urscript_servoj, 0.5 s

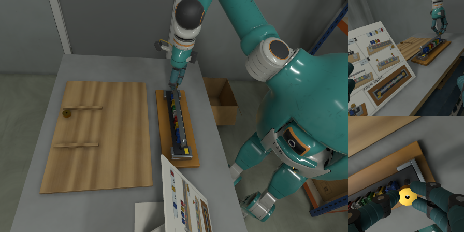R joints 108 137 -73 137 -66 87 -2, 275 -419 948, 0 0 -100, -89 -46 0, 13, tips 0 -16 145, 12 13 146, -12 15 146. L joints 47 50 22 123 -63 77 -132, 419 159 1069, 15 -97 -20, -96 -9 -28, 126, tips 0 75 145, 12 -74 147, -12 -74 147. Torso joints 380. Base. Camera 709 -100 1439, -52 -35 -78, -69 70 15
servoj([1.8783, 2.3925, -1.2779, 2.3975, -1.1584, 1.5098, -0.0272]) # right
rq_move(229) # right
set_thumb([0.000, -0.016, 0.145]) # right
set_index([0.012, 0.013, 0.146]) # right
set_middle([-0.012, 0.015, 0.146]) # right
servoj([0.8210, 0.8721, 0.3923, 2.1553, -1.1065, 1.3487, -2.3075]) # left
rq_move(0) # left
set_thumb([0.000, 0.075, 0.145]) # left
set_index([0.012, -0.074, 0.147]) # left
set_middle([-0.012, -0.074, 0.147]) # left
set_torso([0.380])
set_base([0.000, 0.000, 0.0000])

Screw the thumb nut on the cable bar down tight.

servoj([1.7490, 2.4120, -1.1902, 2.3912, -1.1292, 1.4534, 1.0552]) # right
rq_move(255) # right
set_thumb([0.000, 0.007, 0.134]) # right
set_index([0.012, -0.003, 0.139]) # right
set_middle([-0.012, -0.003, 0.138]) # right
servoj([0.8227, 0.8727, 0.3918, 2.1545, -1.1064, 1.3487, -2.3069]) # left
set_base([0.000, 0.000, -0.0001])
